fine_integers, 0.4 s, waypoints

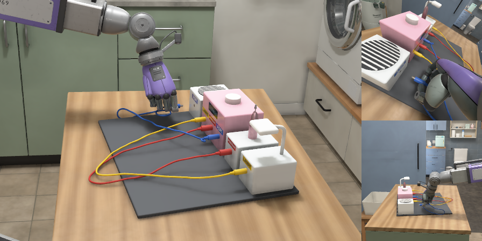R 666 -102 40, 20 22 -95, 20 -96 -18, 0, tips 18 37 104, 19 59 104, 7 33 70, -8 28 64, -17 31 56. Base. Camera 541 -1441 675, 10 89 -44, 99 -9 4
66593,-10179,3979,-29094,-2650,-3308,0,1823,3681,10446,1926,5880,10384,684,3261,6976,-770,2826,6401,-1696,3072,5621,0,0,0

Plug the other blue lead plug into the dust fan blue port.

69406,-9369,3838,-29246,-1638,-3408,0,1944,4317,10159,2012,5340,10079,682,3273,6934,-790,2817,6315,-1632,3077,5765,9,-14,-1
